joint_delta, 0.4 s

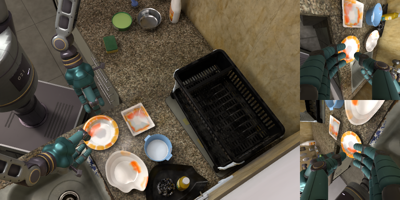R joints 29 34 -5 121 55 33 27, 571 -263 136, 28 59 -76, -28 -70 -65, 25, tips 0 -29 230, 37 25 233, 0 25 233, -37 25 233. L joints 10 51 20 139 9 -36 118, 566 -79 119, 46 -46 -76, 50 -57 65, 30, tips 0 30 231, 37 -28 234, 0 -28 234, -37 -28 234. Torso joints 228. Camera 875 -544 1459, -5 39 -92, 97 23 5

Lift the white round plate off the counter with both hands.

R507553517487526469481504t500498501i500502501m500502501r500502501 L496560490498485457512506t500503501i500497501m500497501r500497501 T501
